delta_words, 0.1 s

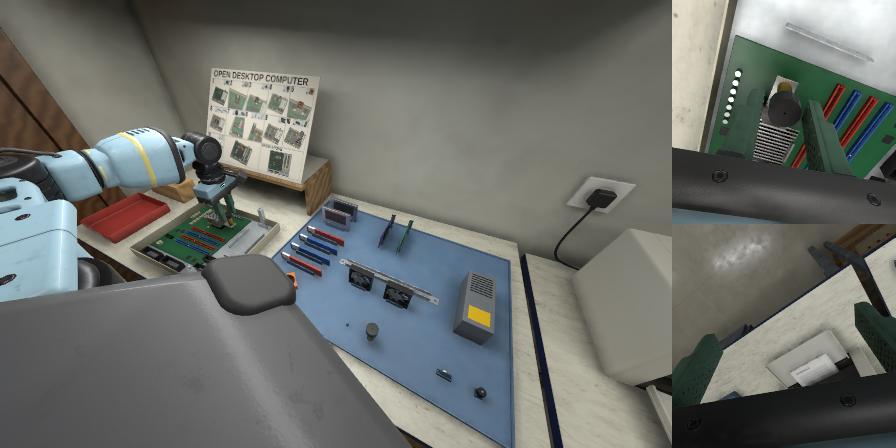R 402 109 -229, 0 100 0, -66 0 75, 110. L -337 435 543, -1 100 0, -29 0 -96, 33. Base. Head 49 41. Camera 509, 0 66 75, 100 0 0

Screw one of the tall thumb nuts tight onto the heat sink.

R right 0 L right 0 tipaway 0 close 32 B500500500 E499500
